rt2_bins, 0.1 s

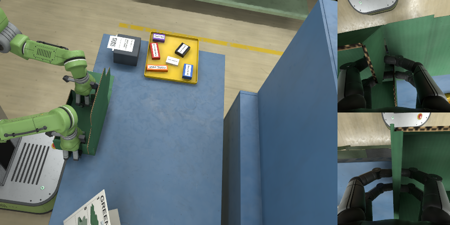R 389 -126 839, 8 0 -100, 1 100 0, 6, tips 19 -8 124, 18 14 128, -18 14 126, -18 -7 130. L 389 118 830, 18 -2 -98, 21 98 1, 0, tips 19 -13 127, 18 -26 133, -18 -6 129, -18 10 128. Base. Camera 642 -627 2064, 6 52 -85, 99 11 13

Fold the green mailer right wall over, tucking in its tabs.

0 128 128 126 128 128 128 255 128 128 128 128 128 128 128 128 128 128 128 128 128 128 128 128 128 128 255 128 128 128 128 128 128 128 128 128 128 128 128 128 128 128
